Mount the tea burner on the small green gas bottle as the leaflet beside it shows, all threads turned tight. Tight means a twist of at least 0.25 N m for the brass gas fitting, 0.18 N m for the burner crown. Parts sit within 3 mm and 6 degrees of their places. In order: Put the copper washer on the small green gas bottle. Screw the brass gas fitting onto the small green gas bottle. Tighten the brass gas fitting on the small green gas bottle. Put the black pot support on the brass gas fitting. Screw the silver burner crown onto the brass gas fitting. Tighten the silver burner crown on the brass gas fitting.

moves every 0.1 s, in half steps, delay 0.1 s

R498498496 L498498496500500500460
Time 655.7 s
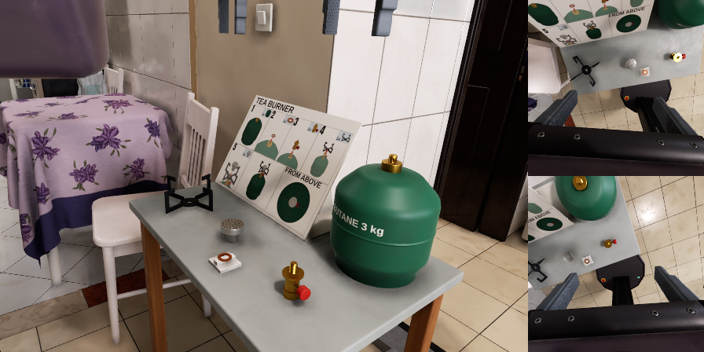C521 R531500382500600500535500406110e495400313 L485502453500600500535500406110e411415454

R489500482500508500500 L494514491500512500460
R474502461500520500500 L488540483500530500460
R459504437500534500500e521498436 L473562480500546500500
R449504422500542500500e541508411 L454574481501558498500
R445506414500546500500e549520404 L438576486501564498460
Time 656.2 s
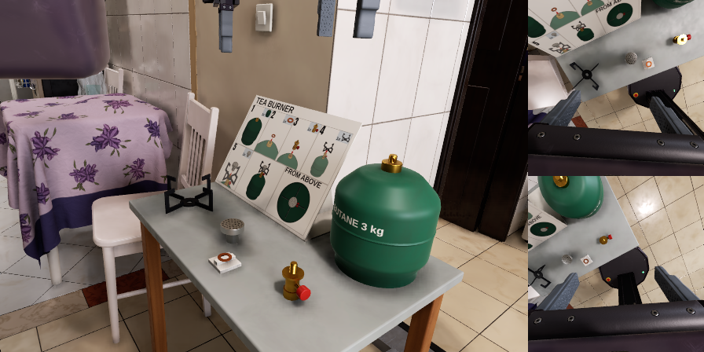C521 R524501372500600500516500401110e496399305 L481513451500600500509500400093e410418456

R443506413500546500500e551530405 L428576493500566500460
R449506422500542500500e544536418 L424574498500568500500e462518501
R456504435500536500500e531532436 L424572498500568500500e469506492
R472504457499524502500e517522460 L429576495502568501500
R489502482e508510489 L437582488502566501500e480540517
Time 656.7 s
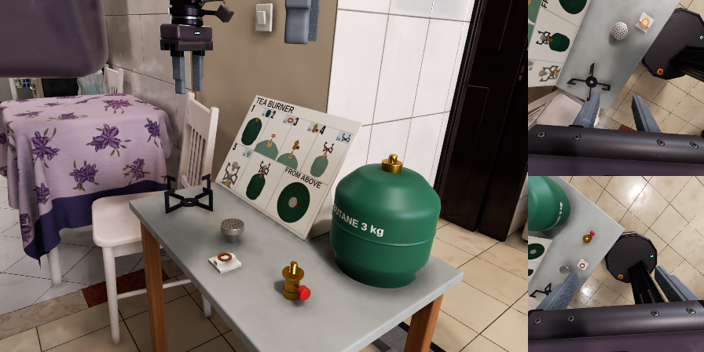C521 R511503352501600501478501402110e507407279 L461534449500600499447500415046e399424457

R498500496 L458588476500568500500e485582544
L484592465500568500500e513596557
L507584458502564501500e533610560
L525568454502560501500
L536558452501554498500
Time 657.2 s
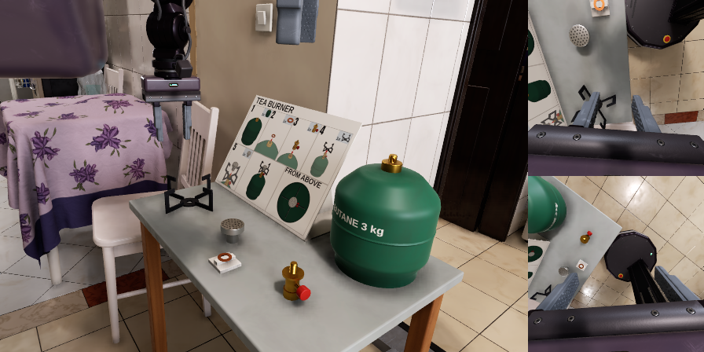C521 R510503352500600500476500403110e508408278 L456558441500600500407500463046e400445468

L541552455501550498500
L541546458500548500500e526666492
L546546455500550500500e546636485
L557552447501560498500e567614480
L561560441500566500500e583592479
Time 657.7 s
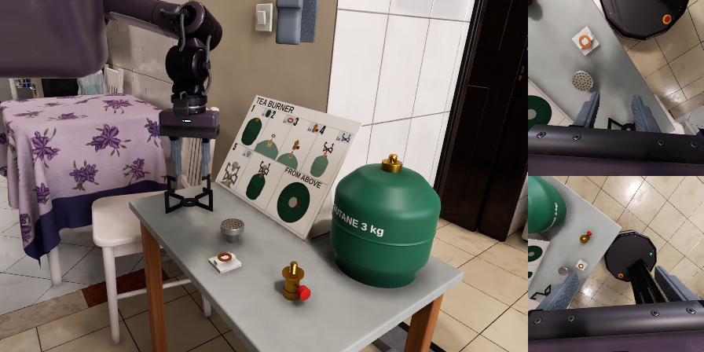C521 R510503351500600500476500403110e508408278 L468573429500600499401500513046e408487470

L563562439500566500500e590566480
L557564443501566498500e586544482
L545566449501562498500e579526484
L531562458500554500500e564516485
L516552469498542499500e538514486
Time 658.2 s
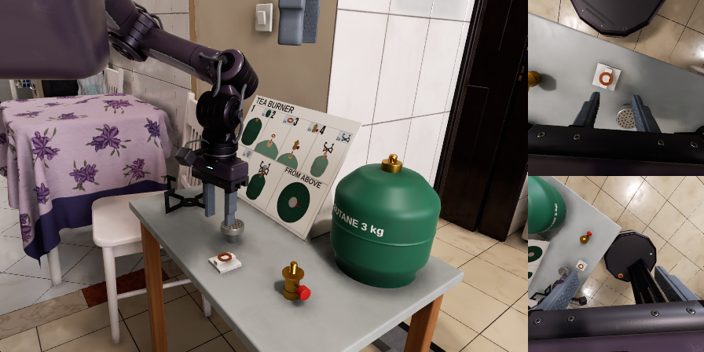C521 R511503351500600500476500403110e508408278 L484591414499600500427499568046e431504465

L504536481498528499500
L502516491
hold
L498498499501500498500
hold
